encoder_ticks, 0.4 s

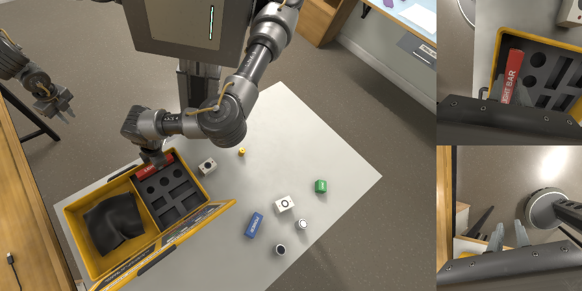R joints 95 71 -124 132 -67 -17 71, 319 -421 149, 0 0 -100, -97 25 0, 24. L joints 80 -11 -112 84 -70 -8 141, 413 -60 84, 0 0 -100, 71 70 0, 23. Torso joints 846. Camera 720 153 875, -48 0 -88, -15 98 9
3134,2860,642,3547,1290,1853,2856,24,2954,1917,778,3003,1255,1955,3649,23,846

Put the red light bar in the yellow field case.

3135,2860,642,3548,1290,1853,2857,24,2951,1914,760,2992,1274,1959,3644,0,845
